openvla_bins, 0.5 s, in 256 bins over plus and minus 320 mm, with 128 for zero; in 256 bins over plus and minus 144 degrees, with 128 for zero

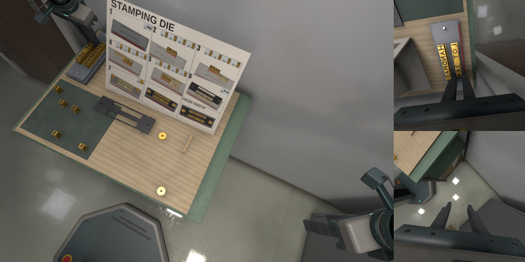R 290 215 501, -11 33 94, 98 -13 16, 50. L -381 -331 782, -4 21 98, -91 -42 5, 15. Base. Camera 717, 10 -34 -94

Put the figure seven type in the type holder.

128 128 128 128 128 128 100 128 128 128 128 128 128 60 128 128 128
